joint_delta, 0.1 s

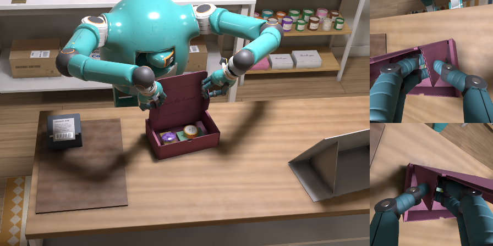R joints 118 54 -72 77 132 -101 -53, 476 -85 183, -43 28 -86, -23 88 40, 0, tips 0 -12 144, 12 5 145, -12 2 144. L joints 115 62 -71 85 133 -98 -48, 465 117 183, -39 -34 -86, 13 90 -41, 0, tips 0 11 144, 12 -7 146, -12 -3 144. Torso joints 410. Base. Camera 1855 -446 1373, -70 24 -67, 29 96 5

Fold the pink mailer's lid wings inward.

R474478505439521488473500t500512495i500492497m500490495 L471489506454522498471500t500487494i500511495m500509495
